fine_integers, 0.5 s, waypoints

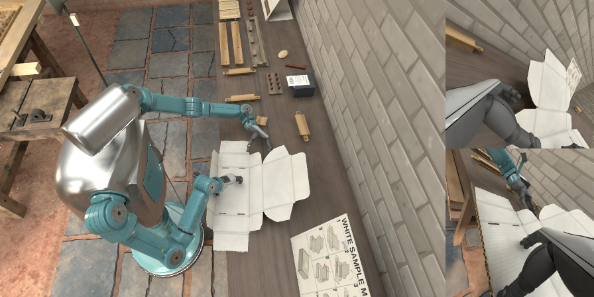R 422 12 855, 1 4 -100, 85 52 3, 96, tips 16 -10 122, 21 106 124, 4 107 125. L 578 170 886, -27 -94 -19, -94 21 27, 86, tips 15 4 124, 21 -98 125, 4 -97 125. Base. Camera 443 -566 2058, -2 55 -83, 100 -5 -6
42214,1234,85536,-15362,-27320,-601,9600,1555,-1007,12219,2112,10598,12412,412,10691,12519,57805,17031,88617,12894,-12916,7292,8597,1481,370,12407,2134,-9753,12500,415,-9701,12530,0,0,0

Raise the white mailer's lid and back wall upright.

42135,1012,84663,-15299,-27325,-492,8667,1281,-674,12307,2106,10611,12412,482,10210,12652,54049,11613,87620,12559,-13371,7571,8596,1491,360,12411,2129,-9775,12495,420,-9723,12529,14,-1,1
